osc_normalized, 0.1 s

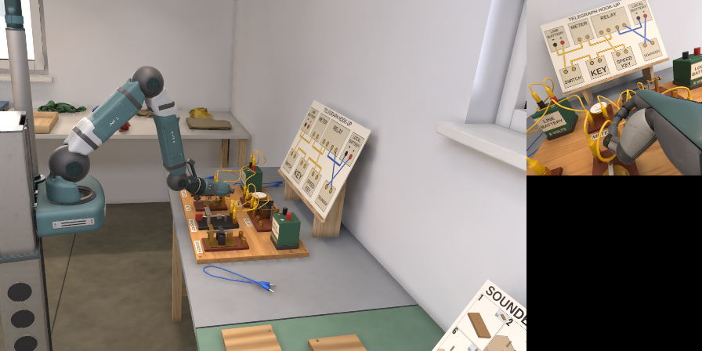R 602 144 86, 52 68 -52, 80 -61 1, 0, tips 19 39 104, 20 52 107, 6 45 63. Base. Camera 38 -1443 755, 39 86 -33, 92 -39 7

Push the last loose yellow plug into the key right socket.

[-0.001, 0.002, -0.007, -0.002, 0.001, 0.004, 1.00, 0.000, 0.000, 0.000, 0.000, 0.000, 0.000, 0.000, 0.000, 0.000, 0.000, 0.000, 0.000]
